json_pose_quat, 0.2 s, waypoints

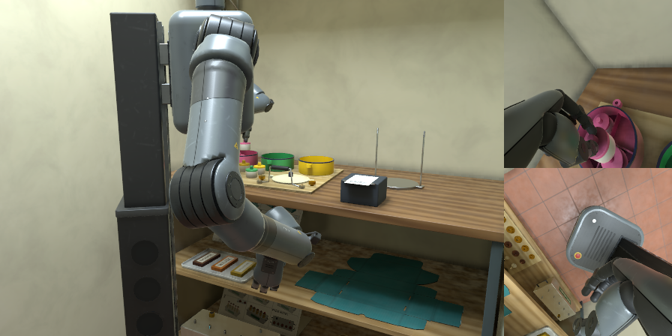R 190 -6 751, 14 92 -36, -29 -31 -91, 35, tips 17 21 124, 26 72 125, 6 73 124, -15 73 121. L 230 821 970, 0 -2 -100, 34 -94 2, 0, tips 16 -36 123, 25 -59 125, 6 -44 64, -13 -42 57. Base. Camera -7 -1023 1244, 14 97 -21, 99 -15 -1
{"right": {"position": [0.190, -0.006, 0.751], "rotation": [0.567, -0.808, 0.160, 0.025], "gripper": 0.035, "thumb": [0.017, 0.021, 0.124], "index": [0.026, 0.072, 0.125], "middle": [0.006, 0.073, 0.124], "ring": [-0.015, 0.073, 0.121]}, "left": {"position": [0.230, 0.821, 0.970], "rotation": [0.010, 0.985, 0.172, -0.004], "gripper": 0.000, "thumb": [0.016, -0.036, 0.123], "index": [0.025, -0.059, 0.125], "middle": [0.006, -0.044, 0.064], "ring": [-0.013, -0.042, 0.057]}, "base": [0.000, 0.000, 0.000]}

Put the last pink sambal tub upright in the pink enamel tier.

{"left": {"position": [0.252, 0.848, 0.971], "rotation": [0.005, 0.986, 0.168, 0.000], "thumb": [0.019, -0.045, 0.120], "index": [0.024, -0.049, 0.122], "middle": [0.006, -0.045, 0.064]}}
